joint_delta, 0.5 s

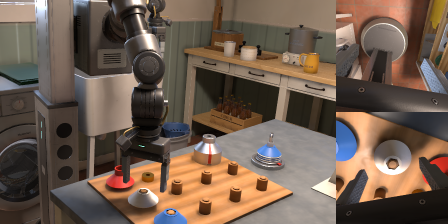R joints 46 131 -124 95 -19 22 24, -107 -723 73, 0 0 -100, -59 81 0, 91. L joints 121 -3 -89 124 -71 25 -139, 316 -18 263, 0 0 -100, 0 -100 0, 110. Torso joints 717. Base. Camera -537 -1473 536, 52 80 -30, 85 -53 6

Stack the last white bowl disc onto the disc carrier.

R520486480490502490500500 L501499501499500501500500 T499 B500500500
